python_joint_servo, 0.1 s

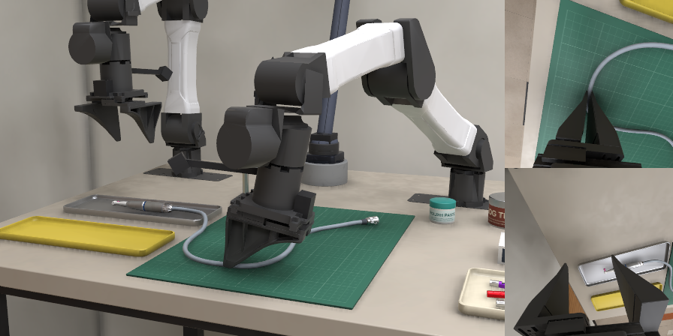R joints 3 -5 110 75 89 2, 266 -284 116, 0 2 -100, -1 100 2, 75. L joints 16 59 43 73 80 116, 559 86 16, 4 -19 -98, -99 -16 -1, 6. Camera 1300 502 308, -87 -45 -20, -46 89 -1
right.servo_j([0.053, -0.079, 1.921, 1.301, 1.553, 0.043])
right.gripper.move(0.075)
left.servo_j([0.280, 1.030, 0.750, 1.271, 1.400, 2.021])
left.gripper.move(0.006)

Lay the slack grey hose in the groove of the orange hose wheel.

left.servo_j([0.280, 1.030, 0.748, 1.281, 1.400, 2.021])
left.gripper.move(0.002)
